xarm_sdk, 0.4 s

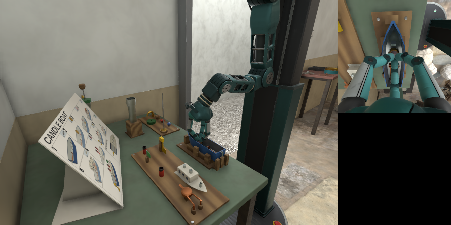R 337 -43 72, 0 0 -100, -85 53 0, 3, tips 0 -10 152, 8 5 152, -8 5 152. Base. Camera 811 435 460, -52 -77 -38, -82 57 -3
arm.set_servo_cartesian([337.4, -42.9, 72.0, -179.9, 0.0, -121.8])
arm.set_gripper_position(14)
arm.move_thumb(0.0, -9.9, 151.9)
arm.move_index(8.3, 4.8, 152.2)
arm.move_middle(-7.9, 4.6, 152.1)
base.move(0.0, 0.0, 0.0)

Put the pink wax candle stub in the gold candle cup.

arm.set_gripper_position(81)
arm.move_thumb(0.0, -15.1, 152.9)
arm.move_index(13.4, 7.9, 153.0)
arm.move_middle(-13.0, 7.6, 153.0)
base.move(-0.2, 0.0, 0.0)
